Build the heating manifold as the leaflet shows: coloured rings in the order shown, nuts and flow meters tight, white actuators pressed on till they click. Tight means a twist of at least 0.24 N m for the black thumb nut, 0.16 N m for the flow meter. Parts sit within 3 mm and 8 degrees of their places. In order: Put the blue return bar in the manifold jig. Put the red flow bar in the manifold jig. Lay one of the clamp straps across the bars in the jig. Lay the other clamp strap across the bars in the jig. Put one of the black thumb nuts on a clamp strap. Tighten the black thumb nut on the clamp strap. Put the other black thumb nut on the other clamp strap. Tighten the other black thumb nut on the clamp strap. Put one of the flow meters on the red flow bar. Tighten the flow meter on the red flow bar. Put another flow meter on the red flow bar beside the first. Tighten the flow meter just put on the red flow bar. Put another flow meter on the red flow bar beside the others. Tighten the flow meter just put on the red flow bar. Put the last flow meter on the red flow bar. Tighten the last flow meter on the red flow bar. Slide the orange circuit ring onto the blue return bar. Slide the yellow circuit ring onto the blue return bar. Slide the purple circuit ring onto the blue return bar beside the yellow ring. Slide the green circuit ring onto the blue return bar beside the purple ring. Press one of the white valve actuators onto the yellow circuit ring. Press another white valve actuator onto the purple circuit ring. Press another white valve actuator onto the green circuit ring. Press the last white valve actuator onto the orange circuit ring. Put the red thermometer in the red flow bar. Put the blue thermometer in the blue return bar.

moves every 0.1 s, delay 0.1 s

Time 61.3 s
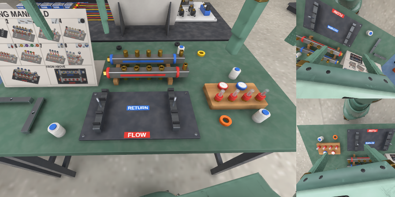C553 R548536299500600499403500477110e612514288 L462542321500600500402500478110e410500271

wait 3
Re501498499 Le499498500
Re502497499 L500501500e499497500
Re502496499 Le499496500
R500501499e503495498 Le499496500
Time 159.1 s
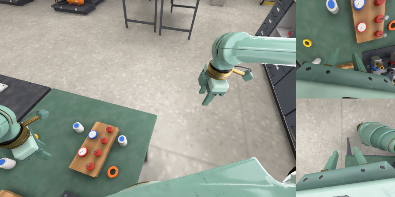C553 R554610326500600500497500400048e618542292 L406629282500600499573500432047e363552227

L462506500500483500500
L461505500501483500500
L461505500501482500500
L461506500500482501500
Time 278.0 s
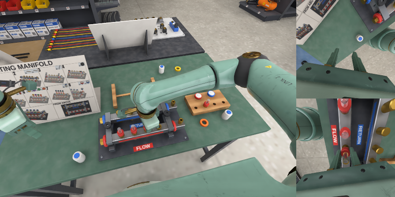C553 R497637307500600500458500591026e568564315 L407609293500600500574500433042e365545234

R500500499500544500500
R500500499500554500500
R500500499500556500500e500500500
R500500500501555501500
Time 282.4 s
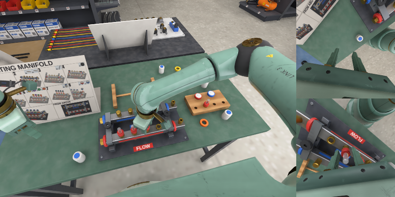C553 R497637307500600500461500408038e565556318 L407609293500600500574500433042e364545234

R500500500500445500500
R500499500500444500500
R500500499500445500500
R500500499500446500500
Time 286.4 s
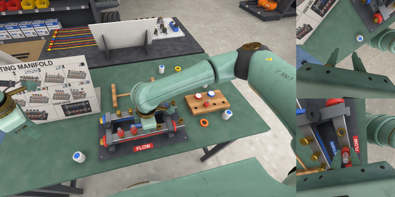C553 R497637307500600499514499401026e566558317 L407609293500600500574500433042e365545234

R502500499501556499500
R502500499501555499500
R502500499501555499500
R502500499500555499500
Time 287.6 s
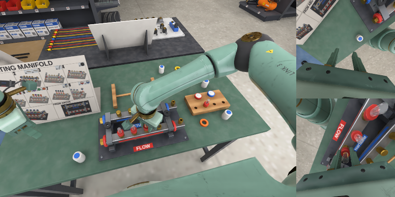C553 R497638308500600500418500558026e564553319 L407609293500600500574500433042e365545234

hold
R501500499500498499514
R501500499500493499512
R501500499500475499500
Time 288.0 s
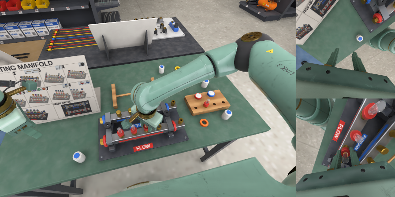C553 R497638307500600500419500559034e564553319 L407609293500600500574500433042e365545234

R500499500500456500500
R500499500500446500500
R500500500500445500500
R500500499500445499500
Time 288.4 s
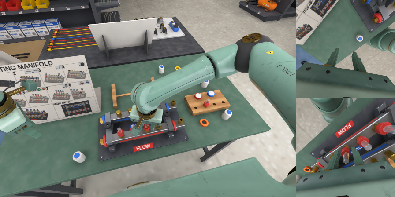C553 R497638307500600500400500507038e564554318 L407609293500600500574500433042e365545234

R500500500500444499500
R500500500500445500500
R500500500500445500500
R500499500500445500500e503508498
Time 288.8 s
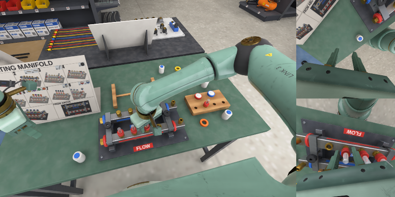C553 R497638307500600500427500432038e565556318 L407609293500600500574500433042e365545234

R500499500500445499500
R501500499500445499500
R500500499500445500500
R500500500500445500500
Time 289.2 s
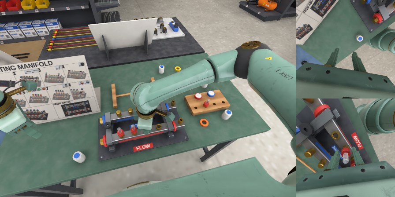C553 R497638307500600500500500400038e566558317 L407609293500600500574500433042e365545234

R500500500500445500500
R500499500500445500500
R500499500500445500500
R501500499500445499500
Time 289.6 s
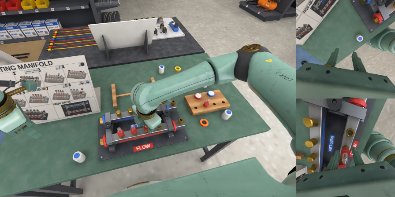C553 R497638307500600500573500431038e567560317 L407609293500600500574500433042e365545234

R501500499500445499500
R500500500500445500500
R500500500500444500500
R500499500500445500500
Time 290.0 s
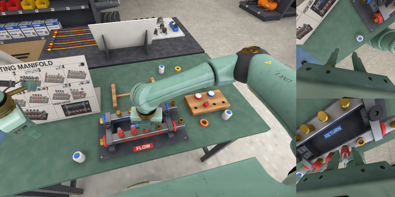C553 R497638307501600500600500506038e567561317 L407609293500600500574500433042e365545234

R500499500500445500500
R500500500500446500500
R500500499500445500500
R500500500500445500500
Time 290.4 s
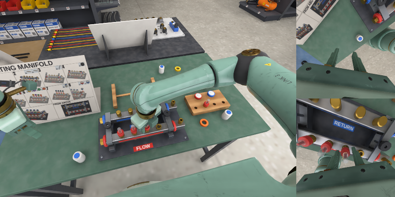C553 R497638307500600500564500577038e567563316 L407609293500600500574500433042e365545234

R501500500500445500500
R501500500500445499500
R500499499500449499500
R499499499499467500500
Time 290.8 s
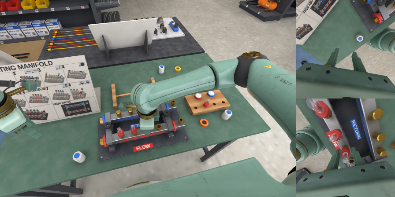C553 R497638307500600501488500599038e568564316 L407609293500600500574500433042e364545234

R500500499499489500462
R501500500500500500500
R500500500500507500500
R500500499500525500500
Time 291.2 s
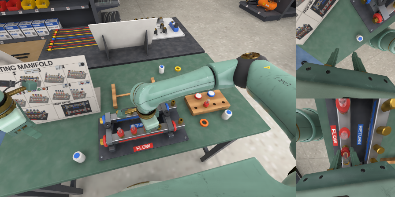C553 R497638307500600500460500592026e568565315 L407609293500600500574500433042e365545234

R500500499501543501500
R500500499500551501500
R500500499500552500500
R500500500501553500500
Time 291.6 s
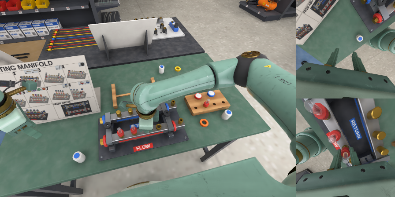C553 R497638307500600500512500599026e568564316 L407609293500600500574500433042e365545234

R500500500501554500500
R500500500501553500500
R501500500501553500500
R501500500501553500500
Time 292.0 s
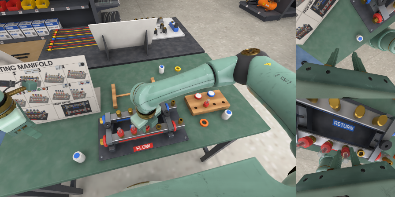C553 R497638307500600500579500561026e567562316 L407609293500600500574500433042e364545234

R501500500501553500500
R501500500501553500500
R501500500501553500500
R501500500501553500500
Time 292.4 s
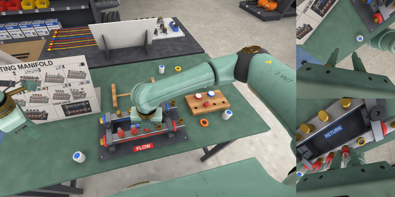C553 R497638307500600499599500487026e567560317 L407609293500600500574500433042e365545234

R501500500501553500500
R501500500501553500500
R501500500501553500500
R502500500501553499500
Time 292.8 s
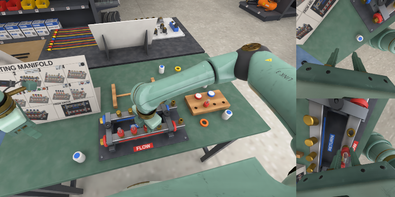C553 R497638307500600499561500420026e566559317 L407609293500600500574500433042e365545234

R502500500501553499500
R502500500501553499500e499500500
R502500499500553499500
R502500499500553499500
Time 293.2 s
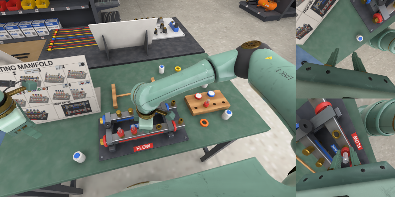C553 R497638307500600500486500401026e566558317 L407609293500600500574500433042e365545234

R502500499500553499500
R502500499500554499500
R502500499500553500500
R502500499500553500500
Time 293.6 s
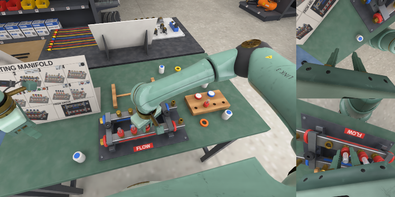C553 R497638308500600500420500440026e565557318 L407609293500600500574500433042e365545234

R501500499500553499500
R501500499500554500500
R501500499500550500500
R501500500500532499500
